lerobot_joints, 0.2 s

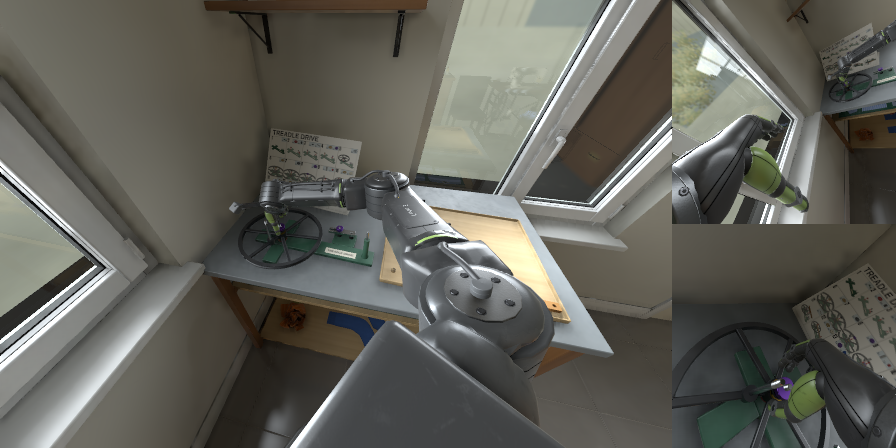R joints 74 47 -87 75 46 -63 69, 624 -351 83, -1 -2 -100, 88 -47 0, 50, tips 14 14 125, 23 79 126, 7 79 125, -10 40 66, -22 39 59. L joints 115 84 -30 130 -54 102 -142, 208 273 499, 23 -11 -97, -87 43 -26, 96, tips 15 12 123, 21 -106 124, 4 -106 125, -13 -107 122, -28 -104 102. Torso joints 401. Base. Head -48 42. Camera 79 -60 617, 50 -55 -67, -74 -67 0
{"right_j1.pos": 74.2, "right_j2.pos": 46.5, "right_j3.pos": -86.9, "right_j4.pos": 75.2, "right_j5.pos": 45.9, "right_j6.pos": -62.7, "right_j7.pos": 69.1, "right_grip.pos": 52, "right_thumb_x.pos": 14.5, "right_thumb_y.pos": 14.0, "right_thumb_z.pos": 124.5, "right_index_x.pos": 23.4, "right_index_y.pos": 79.1, "right_index_z.pos": 125.6, "right_middle_x.pos": 6.6, "right_middle_y.pos": 79.4, "right_middle_z.pos": 125.2, "right_ring_x.pos": -9.8, "right_ring_y.pos": 40.4, "right_ring_z.pos": 66.4, "right_little_x.pos": -21.6, "right_little_y.pos": 39.3, "right_little_z.pos": 59.1, "left_j1.pos": 115.1, "left_j2.pos": 84.3, "left_j3.pos": -30.2, "left_j4.pos": 129.9, "left_j5.pos": -53.9, "left_j6.pos": 102.3, "left_j7.pos": -142.3, "left_grip.pos": 100, "left_thumb_x.pos": 15.0, "left_thumb_y.pos": 12.0, "left_thumb_z.pos": 123.1, "left_index_x.pos": 21.1, "left_index_y.pos": -105.7, "left_index_z.pos": 124.2, "left_middle_x.pos": 4.0, "left_middle_y.pos": -106.2, "left_middle_z.pos": 125.3, "left_ring_x.pos": -12.6, "left_ring_y.pos": -106.9, "left_ring_z.pos": 121.5, "left_little_x.pos": -28.2, "left_little_y.pos": -104.4, "left_little_z.pos": 102.2, "t1.pos": 400.9, "forward.pos": 0.0, "left.pos": 0.0, "turn_left.pos": 0.0, "pan.pos": -47.9, "tilt.pos": 42.0}

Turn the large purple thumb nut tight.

{"right_j1.pos": 73.9, "right_j2.pos": 47.9, "right_j3.pos": -86.8, "right_j4.pos": 76.8, "right_j5.pos": 46.3, "right_j6.pos": -61.4, "right_j7.pos": 67.0, "right_grip.pos": 52, "right_thumb_x.pos": 15.5, "right_thumb_y.pos": 14.0, "right_thumb_z.pos": 124.5, "right_index_x.pos": 23.3, "right_index_y.pos": 79.5, "right_index_z.pos": 125.6, "right_middle_x.pos": 6.6, "right_middle_y.pos": 79.6, "right_middle_z.pos": 125.2, "right_ring_x.pos": -9.8, "right_ring_y.pos": 41.0, "right_ring_z.pos": 66.0, "right_little_x.pos": -21.0, "right_little_y.pos": 39.1, "right_little_z.pos": 58.3, "left_j1.pos": 115.0, "left_j2.pos": 84.4, "left_j3.pos": -30.2, "left_j4.pos": 129.9, "left_j5.pos": -53.9, "left_j6.pos": 102.3, "left_j7.pos": -142.4, "left_grip.pos": 100, "left_thumb_x.pos": 15.0, "left_thumb_y.pos": 12.0, "left_thumb_z.pos": 123.1, "left_index_x.pos": 21.1, "left_index_y.pos": -105.6, "left_index_z.pos": 124.2, "left_middle_x.pos": 4.0, "left_middle_y.pos": -106.2, "left_middle_z.pos": 125.3, "left_ring_x.pos": -12.6, "left_ring_y.pos": -106.9, "left_ring_z.pos": 121.5, "left_little_x.pos": -28.2, "left_little_y.pos": -104.4, "left_little_z.pos": 102.2, "t1.pos": 400.9, "forward.pos": 0.0, "left.pos": 0.0, "turn_left.pos": 0.0, "pan.pos": -47.9, "tilt.pos": 42.0}
